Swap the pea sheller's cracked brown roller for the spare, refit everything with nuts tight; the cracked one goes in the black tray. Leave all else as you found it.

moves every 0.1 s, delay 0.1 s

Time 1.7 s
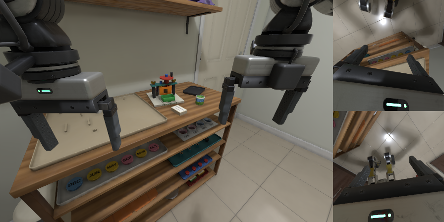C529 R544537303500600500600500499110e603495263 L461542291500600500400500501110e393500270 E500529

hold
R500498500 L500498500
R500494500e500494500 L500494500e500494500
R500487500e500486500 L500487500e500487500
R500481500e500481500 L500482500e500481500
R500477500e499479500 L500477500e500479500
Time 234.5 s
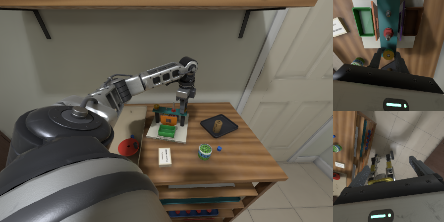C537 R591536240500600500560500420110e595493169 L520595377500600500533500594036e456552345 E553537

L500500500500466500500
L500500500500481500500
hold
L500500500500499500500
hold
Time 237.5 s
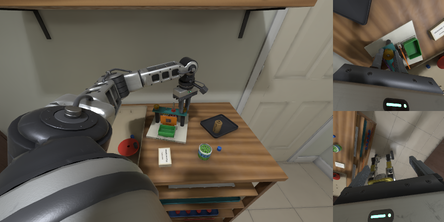C537 R591536240500600500560500420110e595493169 L520596377501600500414501448028e455548346 E553537

L498500501500553501500
L498500502501553501500
L498500502501552500500
L499500502501551500500
L499500502501544501500
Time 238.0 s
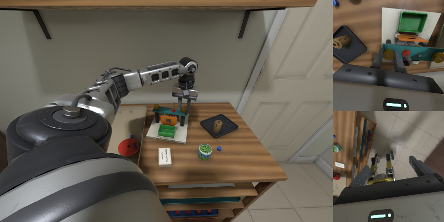C537 R591536240500600500560500420110e595493169 L520596377500600500410500543028e455547346 E553537

L499500501501532501510
L499500501501506500507
L500500501500481500500
L500500500500463500500
L500500500500453500500
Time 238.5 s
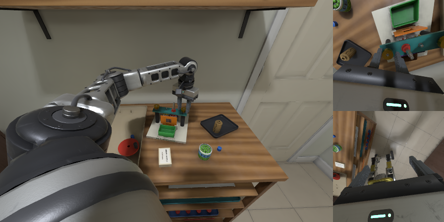C537 R591536240500600500560500420110e595493169 L520596377500600500422500562035e455547346 E553537

L500500500500449500500
L500500500500449500500
L501500500500449500500e500499500
L501500500500448500500
L500500500500448500500
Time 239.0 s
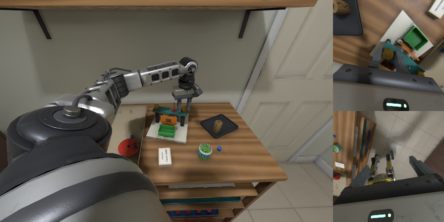C537 R591536240500600500560500420110e595493169 L520596377500600500406500465035e455547346 E553537

L500500500500449500500
L500500500500449500500
L500500500500449500500
L500500500500449500500
L499500500500449500500
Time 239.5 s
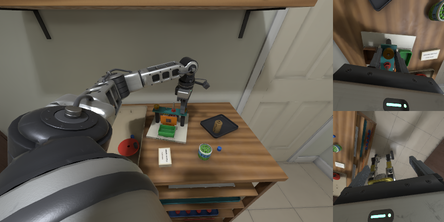C537 R591536240500600500560500420110e595493169 L520596377500600500475500403035e455548346 E553537

L499500500500448500500
L500500500501448500500
L501500500501449500500
L500500500500449499500
L500500500500449499500
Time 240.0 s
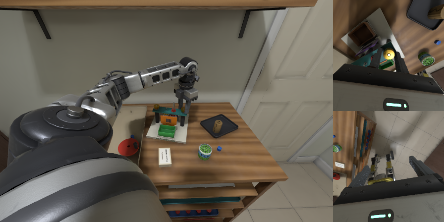C537 R591536240500600500560500420110e595493169 L520596377500600501565501424035e455549346 E553537

L500500500500449500500
L501500500500449500500
L500500500500448500500
L499500500500448500500
L500500500500449500500
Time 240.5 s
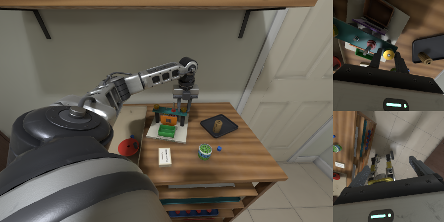C537 R591536240500600500560500420110e595493169 L520596377500600500599500511035e456551346 E553537

L500500500500449500500
L500500500500450500500
L500500500500457500500
L500501500500467500500
L500500500500482500500
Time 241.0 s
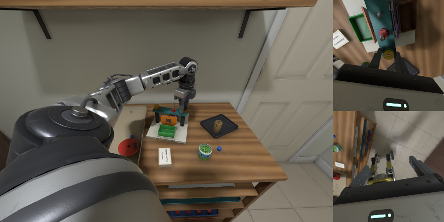C537 R591536240500600500560500420110e595493169 L520596377500600500555500583035e456552345 E553537

L500500500500494500500
hold
hold
L500500500500514500464
L500500500500529500500
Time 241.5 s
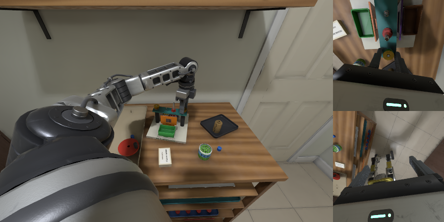C537 R591536240500600500560500420110e595493169 L520596377500600500546500589035e456553345 E553537

L500499500500541500500
L500499499500549500500
L500499499500552500500
L499499499500553500500
L499499499500554500500
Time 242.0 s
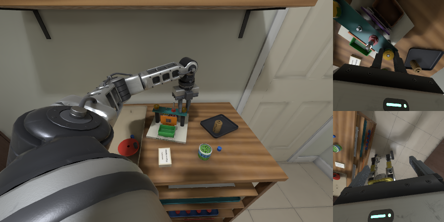C537 R591536240500600500560500420110e595493169 L520596377500600501597500522028e456551345 E553537

L499499499500554501500
L499499499500553501500
L498499499500553501500
L498499499500554501500
L498499499500554501500
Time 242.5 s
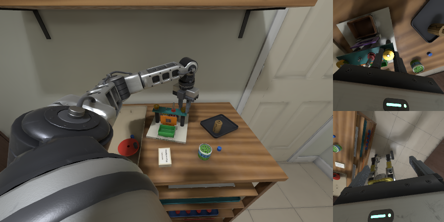C537 R591536240500600500560500420110e595493169 L520596377501600501571500430028e455550346 E553537

L498499499500553501500
L498499500500552501500
L497499500500545501500
L497499500501536501500
L497499500501530501500
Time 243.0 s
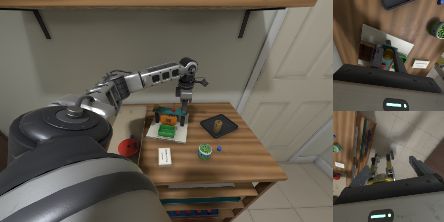C537 R591536240500600500560500420110e595493169 L520596377501600500487500401028e455549346 E553537

L497499501500526501500
L498499501500525501500
L498499501501525501500
L498499501501525500500
L498499501500525500500
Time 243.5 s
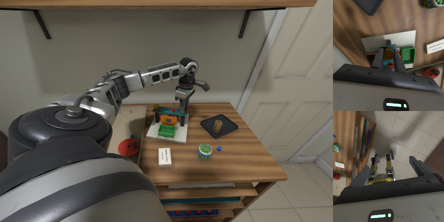C537 R591536240500600500560500420110e595493169 L520596377500600500441500419028e455548346 E553537

L498499501500525500500
L498499501500525501500
L498499501501525501500
L498499501501524500500
L499499500500519500500
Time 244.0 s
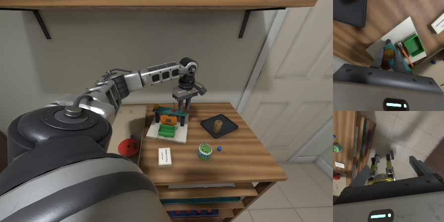C537 R591536240500600500560500420110e595493169 L520596377500600500411500454028e455548346 E553537

L500500500500492500500
L500500499500486500500
hold
hold
hold
L500500500500504500500
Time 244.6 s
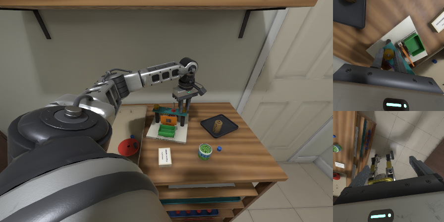C537 R591536240500600500560500420110e595493169 L520596377500600500412500453028e455548346 E553537

L500500500500510500500
L500500500500513500500
L500500500500511500500
L500500500500507500500
hold
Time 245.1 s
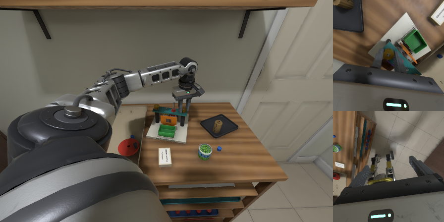C537 R591536240500600500560500420110e595493169 L520596377500600500406500465028e455548346 E553537

hold
L500500499500502500510
hold
L500498500
L500491500
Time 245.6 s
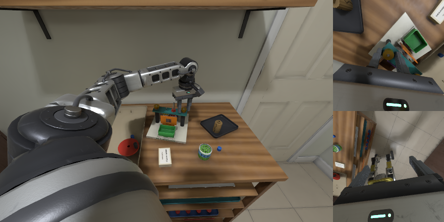C537 R591536240500600500560500420110e595493169 L520596377500600500406500467038e455548346 E553537

L501484499
L508483492500499500500
L518487484500498500500
L529496474500496500500
L537504467500495500489
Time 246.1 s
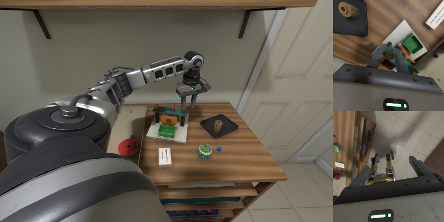C537 R591536240500600500560500420110e595493169 L524589373500600500406501466038e458547347 E553537

L539510464500495500500
L539514465500494500500
L538519465499494500500
L536522466499494500500
L534526468500495500500
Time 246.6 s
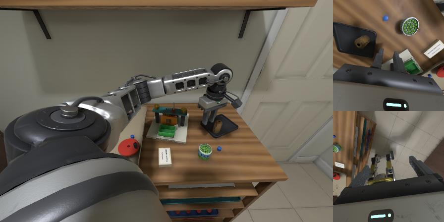C537 R591536240500600500560500420110e595493169 L545595355500600500410500456027e474553346 E553537

L532530471500495500500
L525534478500496500500
L516536485500497500500
L507530492
L502520498
